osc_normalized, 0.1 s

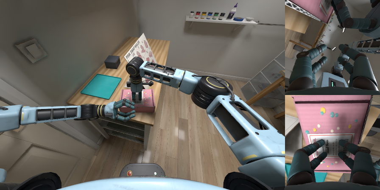R 510 33 82, 3 0 -100, -100 -2 -3, 33, tips 19 -26 130, 19 23 129, -19 23 129, -19 -22 129. L 384 52 128, 5 -100 -3, 47 0 88, 28, tips 19 23 131, 19 -22 131, -19 -22 131, -19 23 131. Base. Head 0 50. Camera 130 1 549, 64 0 -77, 0 -100 0

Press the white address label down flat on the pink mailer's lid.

[0.002, 0.000, -0.001, 0.000, 0.000, 0.000, 1.00, 0.000, 0.022, -0.015, 0.000, -0.034, -0.030, 0.000, -0.032, -0.030, 0.000, 0.034, -0.030, 0.003, 0.001, -0.001, 0.000, 0.000, 0.000, 0.48, 0.000, 0.000, 0.000, 0.000, 0.000, 0.000, 0.000, 0.000, 0.000, 0.000, 0.000, 0.000, 0.000, 0.000, 0.000, 0.000, 0.000]
